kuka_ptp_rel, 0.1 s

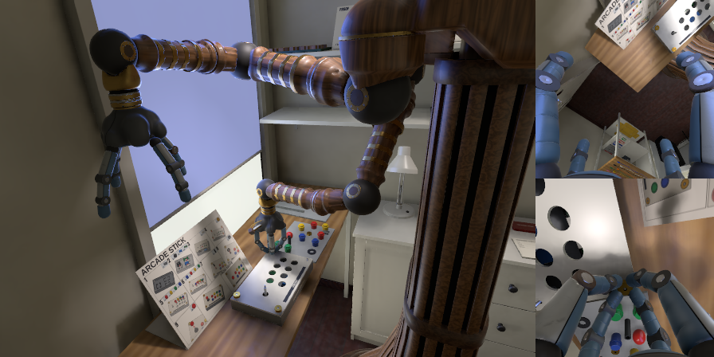R joints -87 43 107 96 -41 -83 37, 531 -55 918, -1 0 -100, 54 -84 -1, 17, tips 0 -19 178, 19 -3 178, 6 17 178, -18 0 179. L joints -27 98 80 118 -102 -95 -2, 526 488 1449, 0 0 -100, 0 -100 0, 195, tips 0 110 179, 110 0 179, 0 -110 179, -110 0 179. Torso joints 642. Base. Camera -27 914 1722, 45 -80 -39, -88 -47 -7

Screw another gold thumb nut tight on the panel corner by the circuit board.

R: PTP_REL {A1 0.16, A2 0.72, A3 0.58, A4 0.07, A5 -0.69, A6 0.72, A7 3.14}
R: GRIP(2.1)
